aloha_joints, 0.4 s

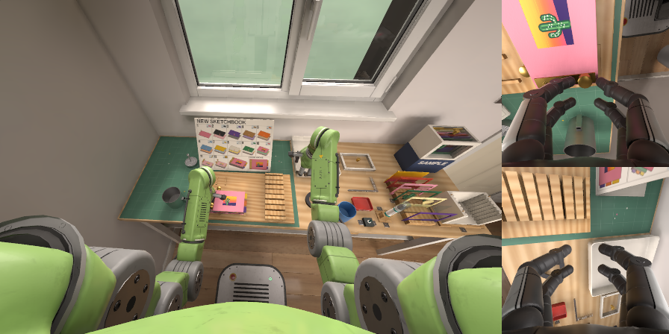R joints 4 -6 56 64 140 124 134, 574 -215 188, 25 4 -97, 97 -1 25, 39, tips 19 -28 147, 18 28 147, -18 28 147, -18 -28 147. L joints -1 -10 17 102 119 138 118, 415 226 72, 2 14 -99, -99 15 0, 30, tips 19 23 147, 18 -23 147, -18 -23 147, -18 23 146. Torso joints 778. Base. Head 2 55. Camera 105 3 834, 58 2 -82, 4 -100 0
[-0.020, -0.168, 0.288, 1.783, 2.083, 2.402, 2.053, 0.24, 0.019, 0.023, 0.147, 0.018, -0.023, 0.147, -0.018, -0.023, 0.147, -0.018, 0.023, 0.146, 0.065, -0.100, 0.982, 1.117, 2.444, 2.168, 2.344, 0.31, 0.019, -0.028, 0.147, 0.018, 0.028, 0.147, -0.018, 0.028, 0.147, -0.018, -0.028, 0.147, 0.778, 0.000, 0.000, 0.000, 0.042, 0.954]

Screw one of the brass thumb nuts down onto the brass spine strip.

[-0.013, -0.116, 0.257, 1.759, 1.955, 2.588, 2.579, 0.03, 0.019, 0.015, 0.146, 0.018, -0.015, 0.146, -0.018, -0.016, 0.147, -0.018, 0.016, 0.147, 0.065, -0.100, 0.982, 1.117, 2.444, 2.168, 2.344, 0.31, 0.019, -0.028, 0.147, 0.018, 0.028, 0.147, -0.018, 0.027, 0.147, -0.018, -0.028, 0.147, 0.778, 0.000, 0.000, 0.000, 0.042, 0.954]
